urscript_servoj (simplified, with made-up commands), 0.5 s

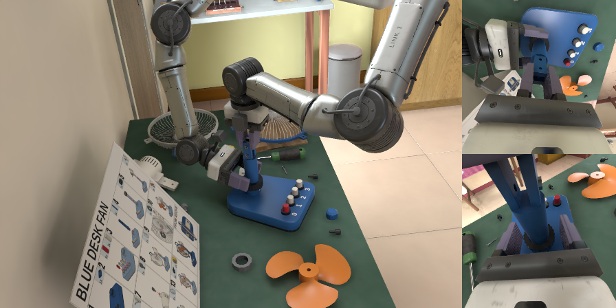R joints 58 13 -144 63 -155 -57 20, 323 -30 85, -45 85 -26, 89 46 0, 67. L joints 42 15 -85 105 -137 93 -66, 322 -28 192, -1 -1 -100, -46 89 0, 21. Torso joints 568. Base. Camera 897 770 812, -45 -70 -55, -80 59 -9
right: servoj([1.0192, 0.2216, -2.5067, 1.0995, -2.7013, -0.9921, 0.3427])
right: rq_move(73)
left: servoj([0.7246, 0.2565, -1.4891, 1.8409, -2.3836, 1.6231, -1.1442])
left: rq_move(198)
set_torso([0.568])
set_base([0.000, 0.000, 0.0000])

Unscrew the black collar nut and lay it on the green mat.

right: servoj([1.0241, 0.2191, -2.5058, 1.1077, -2.6991, -0.9850, 0.3447])
left: servoj([0.7256, 0.2575, -1.4972, 1.8361, -2.3985, 1.6229, -1.1442])
left: rq_move(254)
set_base([0.000, 0.000, 0.0003])
